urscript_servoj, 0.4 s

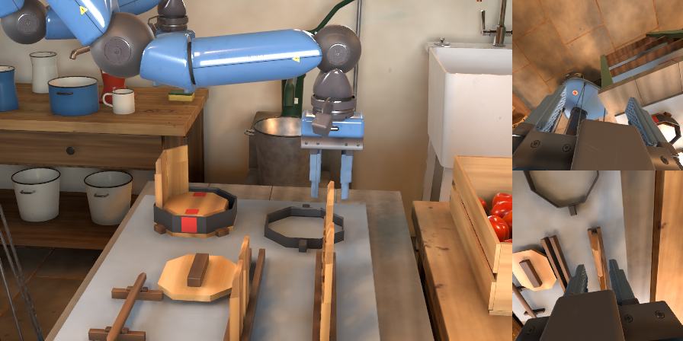R joints 30 29 67 0 -96 -86, 537 -484 166, 0 0 -100, 82 -57 0, 36. L joints -7 20 89 0 -109 27, 545 157 203, 0 0 -100, 34 -94 0, 94. Torso joints 825. Base. Camera -122 -1425 603, 46 82 -34, 88 -48 1
servoj([0.5314, 0.5123, 1.1688, -0.0005, -1.6794, -1.5011]) # right
rq_move(158) # right
servoj([-0.1255, 0.3415, 1.5533, 0.0005, -1.8988, 0.4749]) # left
rq_move(0) # left
set_torso([0.825])
set_base([0.000, 0.000, 0.0000])

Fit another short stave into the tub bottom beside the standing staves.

servoj([0.5314, 0.5150, 1.1313, -0.0003, -1.6446, -1.5010]) # right
servoj([-0.1260, 0.3422, 1.5521, 0.0002, -1.8986, 0.4753]) # left
